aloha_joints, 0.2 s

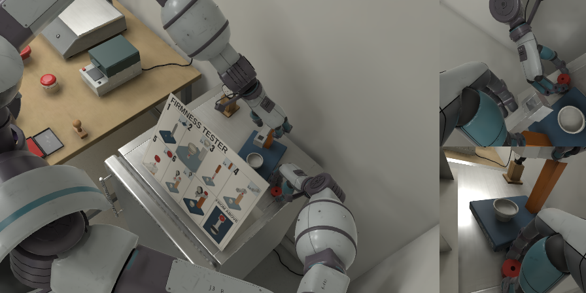R joints 81 60 -95 89 118 -42 -44, 642 -291 22, -18 13 -98, 55 84 1, 28, tips 21 33 153, 30 82 155, 6 80 153. L joints 124 10 -132 97 69 -19 29, 697 -154 192, 30 10 -95, -28 96 1, 39, tips 21 -28 153, 30 -88 155, 6 -88 155. Torso joints 548. Base. Camera 67 -531 1150, 40 37 -84, 74 -66 7
[2.166, 0.172, -2.309, 1.696, 1.199, -0.323, 0.502, 0.33, 0.021, -0.028, 0.153, 0.030, -0.088, 0.155, 0.006, -0.088, 0.155, 1.414, 1.045, -1.665, 1.547, 2.060, -0.738, -0.776, 0.23, 0.021, 0.033, 0.153, 0.030, 0.082, 0.155, 0.006, 0.080, 0.153, 0.548, 0.000, 0.000, 0.000]

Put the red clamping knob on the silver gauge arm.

[2.167, 0.213, -2.249, 1.721, 1.259, -0.376, 0.433, 0.32, 0.021, -0.028, 0.153, 0.030, -0.088, 0.155, 0.006, -0.088, 0.155, 1.422, 1.049, -1.667, 1.553, 2.056, -0.746, -0.767, 0.11, 0.023, 0.048, 0.149, 0.029, 0.071, 0.152, 0.006, 0.078, 0.153, 0.548, 0.000, 0.000, 0.000]
